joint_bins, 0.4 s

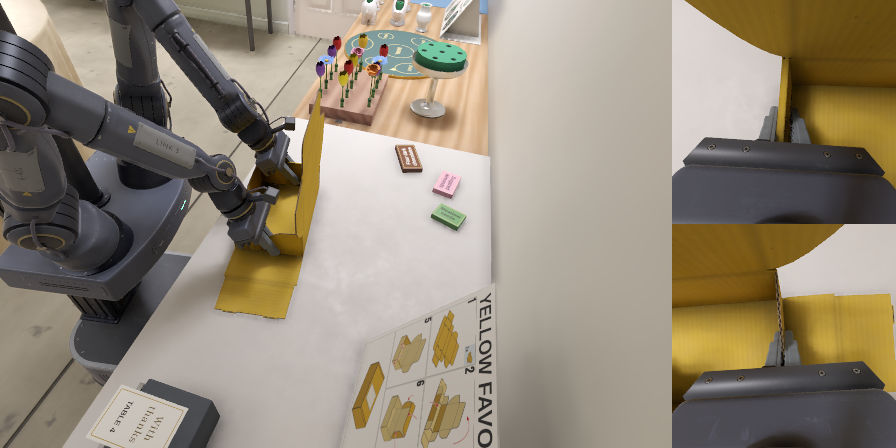R joints -21 27 -3 120 -67 27 73, 472 -118 18, 47 0 -88, 0 -100 0, 3. L joints -58 35 -42 120 -53 17 66, 479 115 34, 55 11 -83, -1 -99 -14, 17. Torso joints 368. Base. Camera 632 -645 686, -4 68 -73, 99 11 6

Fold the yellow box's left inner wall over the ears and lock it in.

128 127 130 126 132 131 125 0 131 113 133 130 130 131 119 24 127 128 128 128
